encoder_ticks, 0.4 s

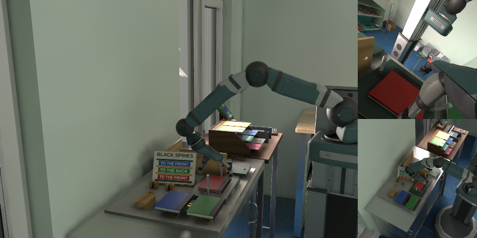R joints 72 61 73 84 -168, 186 -458 87, -13 -1 -99, -15 99 1, 96, tips 15 -18 120, 22 112 120, 4 113 122. Torso joints 792. Base. Camera 1533 191 667, -83 -51 -22, -52 86 -2
2867,2737,2883,3007,133,96,15,-18,120,22,112,120,4,113,122,792,0,0,2048

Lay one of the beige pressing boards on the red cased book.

2868,2704,2896,3028,133,96,15,-19,120,22,113,120,4,113,122,792,0,0,2048
